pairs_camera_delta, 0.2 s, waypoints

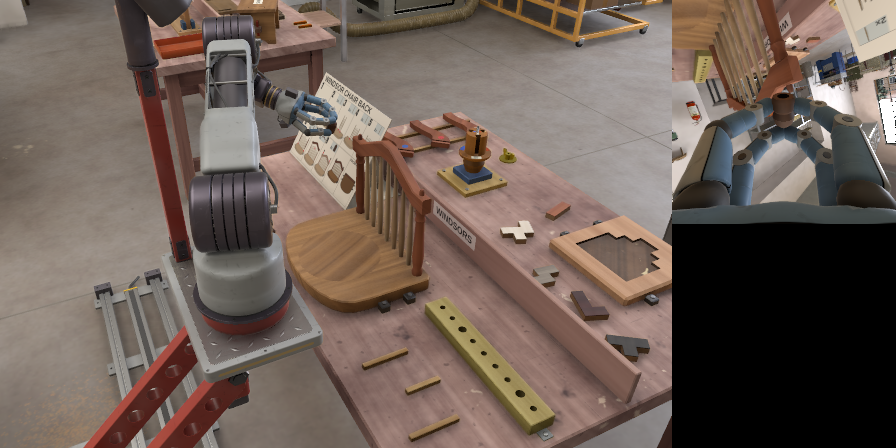R -14 -266 1599, 91 41 -5, 36 -73 58, 17, tips 19 -17 146, 18 16 145, -18 5 145, -18 -4 145. Base. Camera 1012, -2 -82 -57

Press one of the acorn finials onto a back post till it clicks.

position x=+41 y=-18 z=-20 rotation rx=-11.4 ry=-1.1 rz=-12.9 grip=-15 thumb thumb_x=-1 thumb_y=+33 thumb_z=-19 index index_x=+0 index_y=-44 index_z=-29 middle middle_x=+0 middle_y=-41 middle_z=-34 ring ring_x=+0 ring_y=+42 ring_z=-35 | base forward=+0 left=+0 turn_left=+0.0
